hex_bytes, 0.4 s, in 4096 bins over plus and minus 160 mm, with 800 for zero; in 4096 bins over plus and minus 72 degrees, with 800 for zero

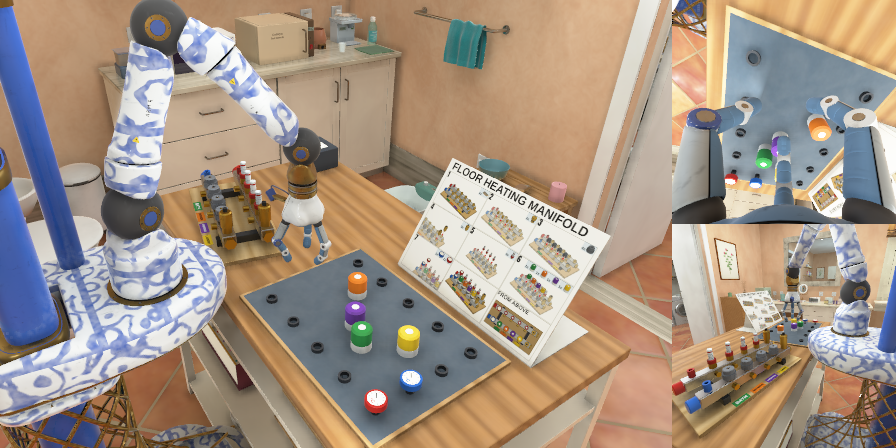R -63 664 967, 0 100 1, 92 0 40, 58, tips 0 -37 146, 32 19 146, -32 19 147. Base. Camera 801, 1 52 85, 100 -1 0

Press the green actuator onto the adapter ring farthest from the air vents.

3B89308AC808800998973800800800800800800800800800800800800
